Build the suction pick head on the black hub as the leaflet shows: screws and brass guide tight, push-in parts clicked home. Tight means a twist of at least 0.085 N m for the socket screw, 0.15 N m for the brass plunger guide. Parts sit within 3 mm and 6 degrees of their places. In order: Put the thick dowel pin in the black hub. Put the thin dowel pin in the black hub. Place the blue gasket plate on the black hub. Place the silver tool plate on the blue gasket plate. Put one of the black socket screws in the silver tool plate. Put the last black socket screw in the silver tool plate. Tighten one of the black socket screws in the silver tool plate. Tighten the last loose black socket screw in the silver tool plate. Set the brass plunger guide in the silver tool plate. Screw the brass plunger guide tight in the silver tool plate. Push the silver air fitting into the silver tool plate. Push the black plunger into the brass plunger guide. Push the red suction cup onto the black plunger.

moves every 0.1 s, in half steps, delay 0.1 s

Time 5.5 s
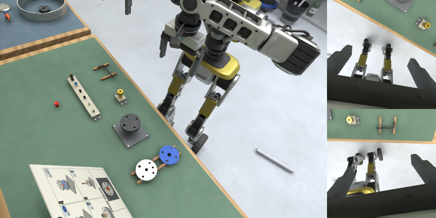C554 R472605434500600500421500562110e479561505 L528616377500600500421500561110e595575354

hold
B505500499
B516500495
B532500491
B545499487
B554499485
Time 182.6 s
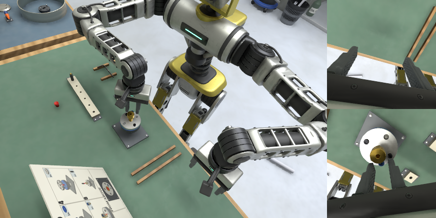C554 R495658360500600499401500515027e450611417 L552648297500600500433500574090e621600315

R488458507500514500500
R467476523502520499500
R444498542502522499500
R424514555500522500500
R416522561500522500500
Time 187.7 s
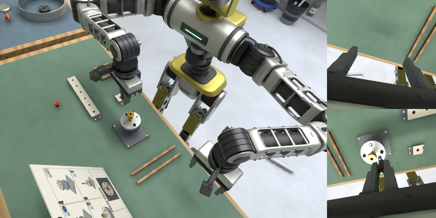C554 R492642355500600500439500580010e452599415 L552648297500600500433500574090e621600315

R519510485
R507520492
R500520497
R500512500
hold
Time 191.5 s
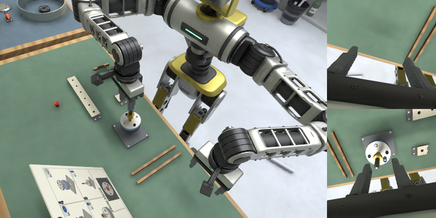C554 R486644356500600500439500580040e450600418 L552648297500600500433500574090e621600315

R404534530
R402544531
R400546531
R400544531
R401544530
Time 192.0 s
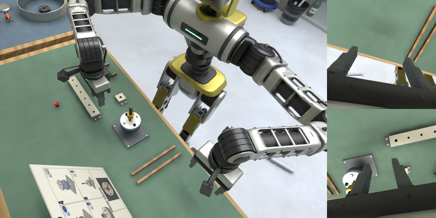C554 R459654364500600500439500579040e441606434 L552648297500600500433500574090e621600315

R401544530
R401546530
R401546530
R401544530
R404542530
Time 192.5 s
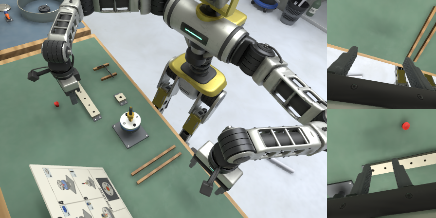C554 R432667373500600500439500579040e438611445 L552648297500600500433500574090e621600315

R413540528
R432538520
R459534512
R481530505
R494530502
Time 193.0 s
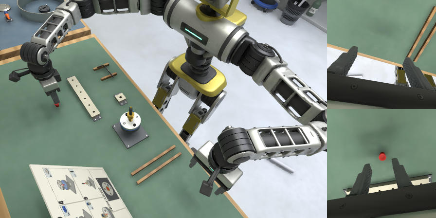C554 R417676377500600500439500579040e438615446 L552648297500600500433500574090e621600315

R499524498
hold
hold
hold
hold
R500516500
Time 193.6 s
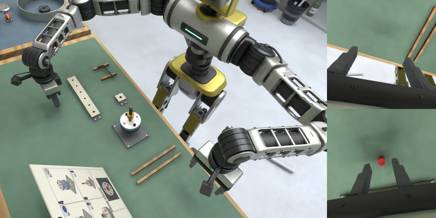C554 R417680377500600500439500579040e439617446 L552648297500600500433500574090e621600315

R500530500
R502536499
R500532500
R500520500
hold
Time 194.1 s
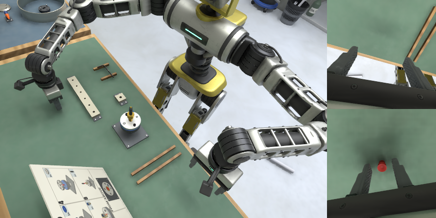C554 R417687377500600500439500580040e439620445 L552648297500600500433500574090e621600315

hold
hold
R501500502500500500460
hold
hold
hold
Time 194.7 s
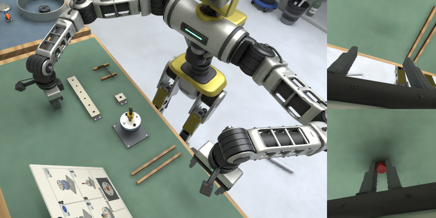C554 R417687377500600499439500580015e439620445 L552648297500600500433500574090e621600315

R500490500
R500472500
R508458497
R524454491
R547454486e496474495
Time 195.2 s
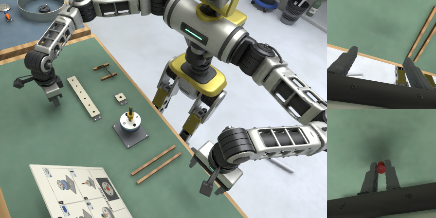C554 R418681377500600499439500580015e439617446 L552648297500600500433500574090e621600315

R571450477
R589446473502500499500
R595446471
R595446471
R593446473
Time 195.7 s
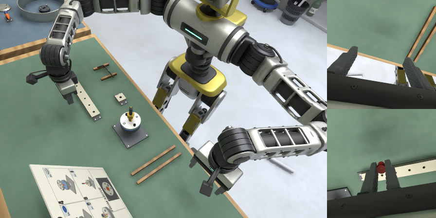C554 R439667370500600500439500580015e439610442 L552648297500600500433500574090e621600315

R592446471
R592446471
R595446471
R595444471
R593446473
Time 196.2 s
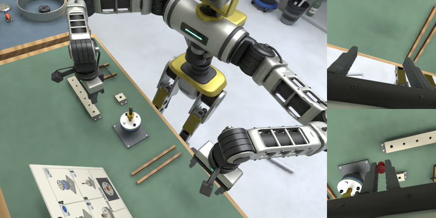C554 R467650362500600500439500580015e443604429 L552648297500600500433500574090e621600315

R592446471
R590448472
R589450473
R572462479
R547482486
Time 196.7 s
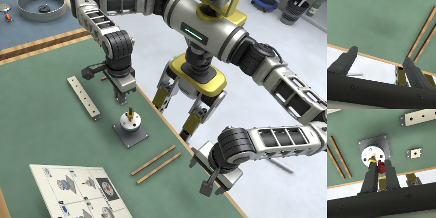C554 R490637355500600500439499580015e453596414 L552648297500600500433500574090e621600315

R524504491
R509518495
R503520498
hold
hold
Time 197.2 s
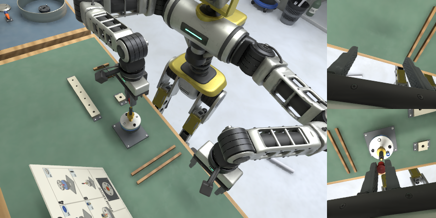C554 R493640354500600500439500580015e454598412 L552648297500600500433500574090e621600315

hold
R501512502
R501524502
R500526500
R500518500
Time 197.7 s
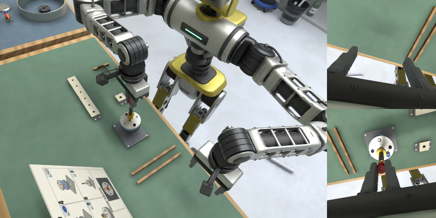C554 R494643354500600500439500580015e454600412 L552648297500600500433500574090e621600315

R500514500
R500514500
R500516500
R500516500
R500514500
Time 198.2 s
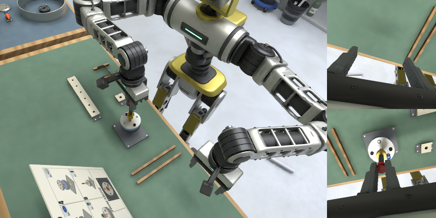C554 R494646354500600500439500580015e453601413 L552648297500600500433500574090e621600315

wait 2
R500506500
R501502502
R501500502
R500498500
hold
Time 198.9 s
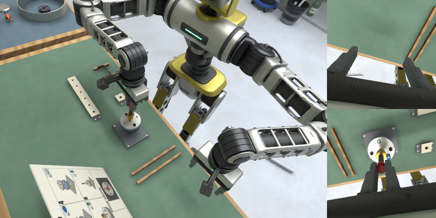C554 R494646354500600500439500580015e453601413 L552648297500600500433500574090e621600315

hold
R500500500
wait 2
R500496500
R500494500
R500500500
R500508500
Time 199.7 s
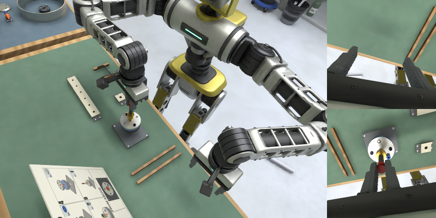C554 R494645354500600500439500580015e453601413 L552648297500600500433500574090e621600315

R500512500
R500512500
hold
hold
R500506500
R501502502
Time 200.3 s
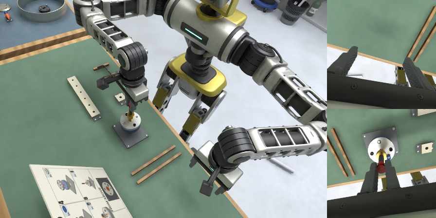C554 R494646354500600500439500580015e453601413 L552648297500600500433500574090e621600315

R501500502
R500498500
hold
R500498500
hold
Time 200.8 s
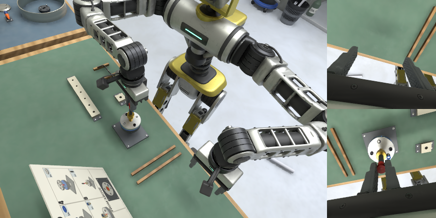C554 R494646354500600500439500580015e453601413 L552648297500600500433500574090e621600315

hold
R500496500
R500494500
R500500500
R500508500
R500512500
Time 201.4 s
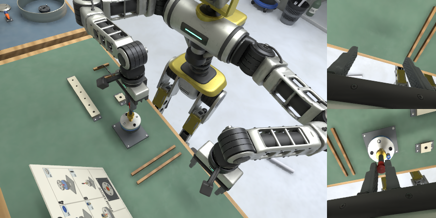C554 R494646354500600500439500580015e453601413 L552648297500600500433500574090e621600315

R500512500
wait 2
R500506500
R501502502
R501500502
R500498500
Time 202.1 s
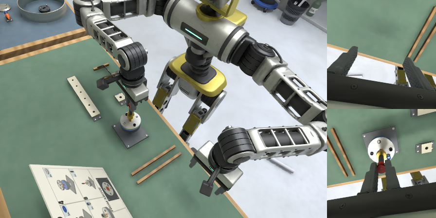C554 R494646354500600500439500580015e453601413 L552648297500600500433500574090e621600315

hold
R500498500
hold
hold
R500496500
R500494500
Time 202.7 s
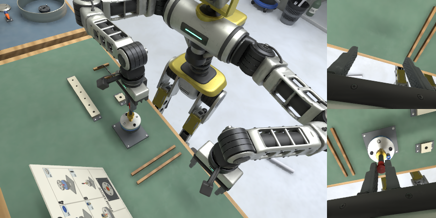C554 R494646354500600500439500580015e453601413 L552648297500600500433500574090e621600315

R500500500
R500508500
R500512500
R500512500
hold
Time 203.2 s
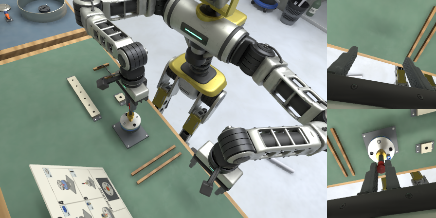C554 R494646354500600500439500580015e453601413 L552648297500600500433500574090e621600315

hold
R500506500
R501502502
R501500502
R500498500
hold
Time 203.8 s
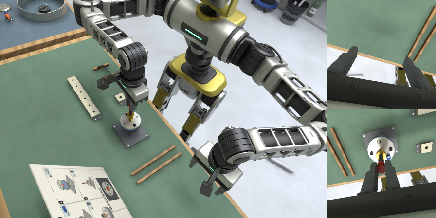C554 R494646354500600500439500580015e453601413 L552648297500600500433500574090e621600315

R500498500
hold
hold
R500496500
R500494500
R500500500
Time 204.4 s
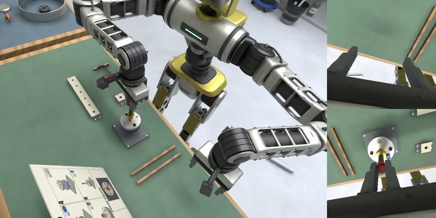C554 R494645354500600500439500580015e453601413 L552648297500600500433500574090e621600315

R500508500
R500512500
R500512500
hold
hold
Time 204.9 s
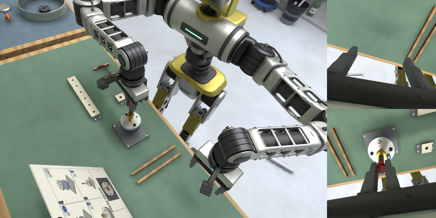C554 R494646354500600500439500580015e453601413 L552648297500600500433500574090e621600315

R500506500
R501502502
R501500502
R500498500
hold
R500498500
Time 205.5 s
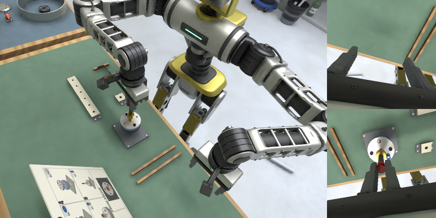C554 R494646354500600500439500580015e453601413 L552648297500600500433500574090e621600315

hold
hold
R500496500e498490504
R500494500
R500500500
R500508500
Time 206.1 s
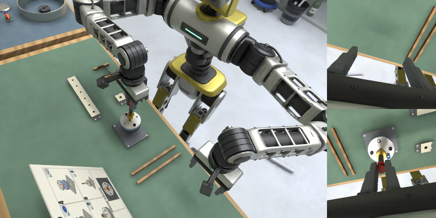C554 R494645354500600500439500580015e453600413 L552648297500600500433500574090e621600315

R500512500
R500512500
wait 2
R501506502
R501502502
R500500500
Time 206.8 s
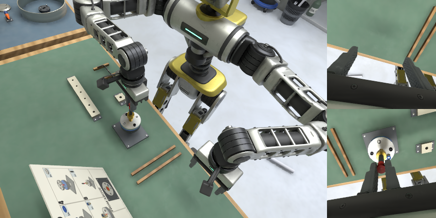C554 R494646354500600500439500580015e453600413 L552648297500600500433500574090e621600315

R500498500
hold
R500498500
hold
hold
R500496500
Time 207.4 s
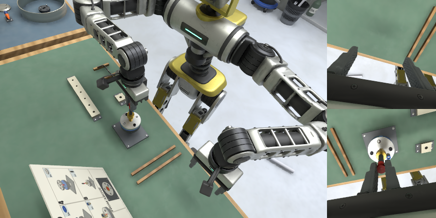C554 R494646354500600500439500580015e453600413 L552648297500600500433500574090e621600315

R500494500
R500500500
R500508500
R500512500
R500512500
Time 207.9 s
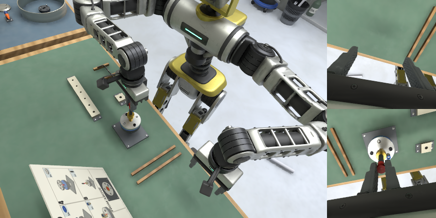C554 R494646354500600500439500580015e453600413 L552648297500600500433500574090e621600315

hold
hold
R501504502
R501496502
R501490502
R500484500
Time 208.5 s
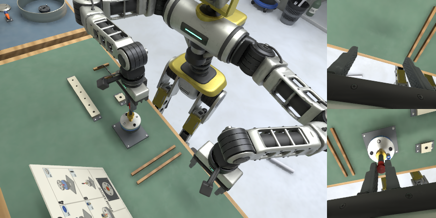C554 R494645354500600500439500580015e453600413 L552648297500600500433500574090e621600315

hold
hold
hold
R500496500
R499492498
R499492498
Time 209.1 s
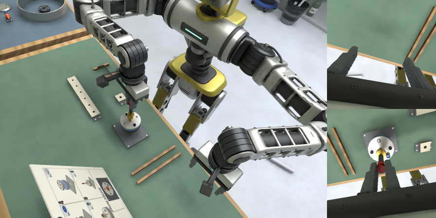C554 R494643354500600500439500580015e453599413 L552648297500600500433500574090e621600315

hold
hold
hold
R500504500
R500510500
R500512500
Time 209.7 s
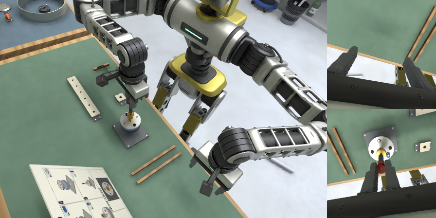C554 R494643354500600500439500580015e453599413 L552648297500600500433500574090e621600315

R500510500
R500510500
R500512500
R500512500
R500510500
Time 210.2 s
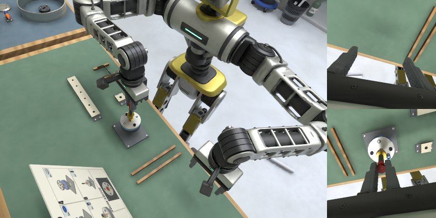C554 R494646354500600500439500580015e453600413 L552648297500600500433500574090e621600315

hold
hold
R500506500
R500504500
R500502500
R500500500
hold
R500498500
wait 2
R500498500500500500525
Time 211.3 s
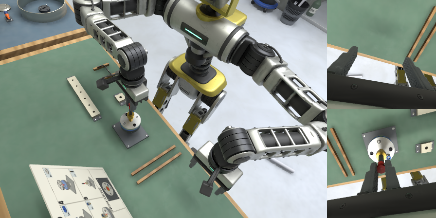C554 R494646354500600500439500580015e453600413 L552648297500600500433500574090e621600315

hold
hold
hold
R500492500
R500474500
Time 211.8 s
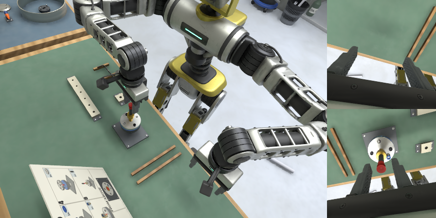C554 R494645354500600500439500580040e453600413 L552648297500600500433500574090e621600315

R501462504
R499462511
R495468532
R489476560
R488482581e464472564
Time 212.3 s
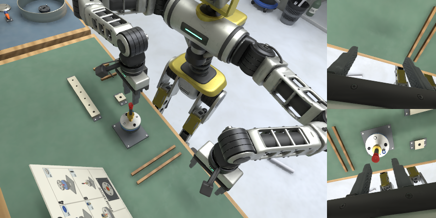C554 R493636361500600500439500580040e450596418 L552648297500600500433500574090e621600315

R487484590e464468574
R489486580500500500500
R490490559
R494494535
R498498514
